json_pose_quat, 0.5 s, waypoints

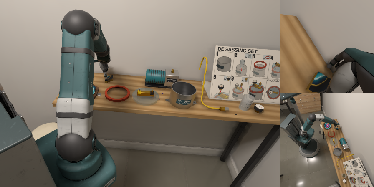R 492 425 47, 10 -8 -99, 59 81 -1, 49, tips 15 3 124, 15 91 125, 7 44 74. Camera -74 -358 610, 61 53 -59, 69 -73 6
{"arm": {"position": [0.492, 0.425, 0.047], "rotation": [0.061, 0.311, 0.948, -0.023], "gripper": 0.049, "thumb": [0.015, 0.003, 0.124], "index": [0.015, 0.091, 0.125], "middle": [0.007, 0.044, 0.074]}}

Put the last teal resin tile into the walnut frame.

{"arm": {"position": [0.496, 0.424, 0.017], "rotation": [0.067, 0.307, 0.949, -0.022], "middle": [0.007, 0.044, 0.075]}}
